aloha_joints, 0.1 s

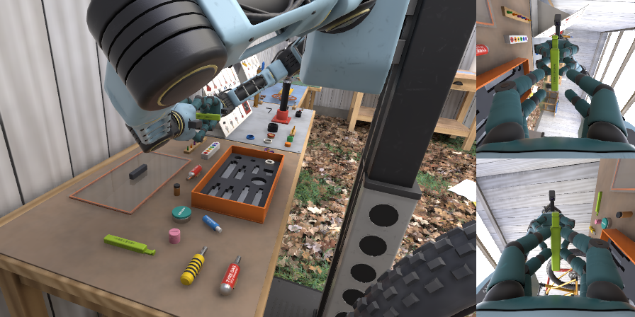R joints 40 43 -82 87 -7 54 -126, 384 5 184, -9 99 10, -8 10 -99, 11, tips 19 -13 131, 19 14 131, -19 14 130, -19 -13 131. L joints 59 64 -102 111 0 36 -128, 361 57 195, 5 -99 -16, 8 -15 98, 31, tips 18 23 131, 19 -24 131, -19 -24 131, -19 23 131. Torso joints 756. Base. Camera 36 707 422, 28 -86 -42, -94 -34 8
[1.026, 1.126, -1.787, 1.933, 0.009, 0.632, -2.236, 0.28, 0.018, 0.023, 0.131, 0.019, -0.024, 0.131, -0.019, -0.024, 0.131, -0.019, 0.023, 0.131, 0.703, 0.747, -1.426, 1.511, -0.114, 0.951, -2.191, 0.10, 0.019, -0.013, 0.131, 0.019, 0.014, 0.131, -0.019, 0.014, 0.130, -0.019, -0.013, 0.131, 0.756, 0.000, 0.000, 0.000]

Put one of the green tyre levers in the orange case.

[1.000, 1.116, -1.769, 1.922, 0.056, 0.626, -2.263, 0.27, 0.018, 0.023, 0.131, 0.019, -0.023, 0.131, -0.019, -0.023, 0.131, -0.019, 0.023, 0.132, 0.674, 0.733, -1.407, 1.488, -0.080, 0.967, -2.210, 0.00, 0.019, -0.006, 0.128, 0.019, 0.001, 0.126, -0.019, 0.002, 0.125, -0.019, -0.001, 0.125, 0.756, 0.000, 0.000, 0.000]
